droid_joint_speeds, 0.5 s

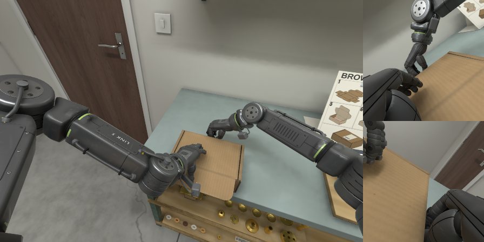R joints 70 30 -79 71 104 -52 -35, 588 -55 46, -10 16 -98, 41 91 10, 0, tips 12 36 104, 18 42 106, 3 43 105, -10 42 102, -23 44 92. L joints 99 30 -123 132 14 -63 117, 439 -2 87, 21 -27 -94, -91 30 -29, 81, tips 13 14 102, 18 -91 103, 3 -91 105, -11 -92 101, -23 -89 84. Torso joints 673. Base. Head 7 42. Camera 137 10 550, 73 10 -67, 13 -99 0

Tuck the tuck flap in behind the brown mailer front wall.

[0.00, 0.00, 0.00, 0.00, 0.00, 0.00, 0.00, 1.00, 0.000, 0.000, 0.000, 0.000, 0.000, 0.000, 0.000, 0.000, 0.000, 0.000, 0.000, 0.000, 0.000, 0.000, 0.000, -0.64, 0.17, 0.05, -0.09, -1.26, -0.22, 0.00, 0.00, -0.001, 0.003, -0.004, 0.000, -0.002, -0.001, 0.000, -0.005, -0.003, 0.000, -0.003, -0.001, 0.000, -0.003, -0.002, -0.002, 0.000, 0.000, 0.000, 0.00, 0.00]
